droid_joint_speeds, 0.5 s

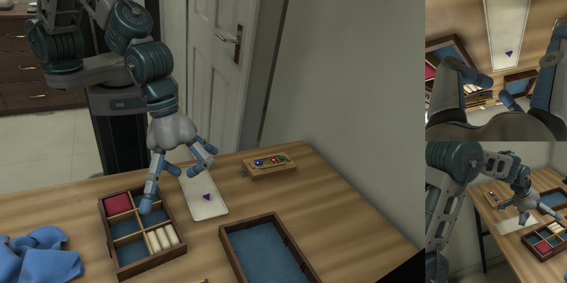R joints 67 -93 32 97 1 27 -10, 593 68 85, 37 17 -91, 74 55 40, 20, tips 0 -20 127, 124 0 138, 0 20 128, -124 0 138. Torso joints 564. Camera 1005 -77 512, -73 36 -59, 40 92 6

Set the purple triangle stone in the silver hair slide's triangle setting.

[-0.59, 0.47, 0.34, -0.53, -0.02, 0.83, -0.47, 0.87, 0.000, 0.000, 0.000, 0.000, 0.000, 0.000, 0.000, 0.000, 0.000, 0.000, 0.000, 0.000, -0.001]
